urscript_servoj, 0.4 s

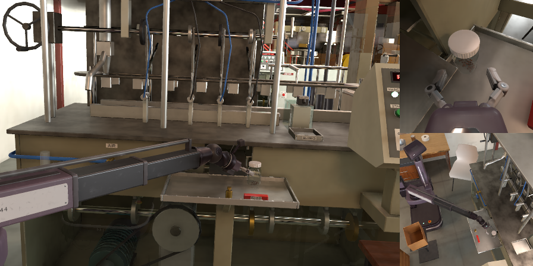R joints -48 220 220 -25 -32 -151, 815 772 58, 74 47 -48, 54 -84 0, 70. Torso joints 401. Camera 664 -774 548, -3 98 -21, 100 4 4
servoj([-0.8303, 0.220, 0.220, -0.4346, -0.5625, -2.6429])
rq_move(0)
set_torso([0.401])

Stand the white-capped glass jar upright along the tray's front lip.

servoj([-0.8298, 0.223, 0.223, -0.4139, -0.5605, -2.6632])
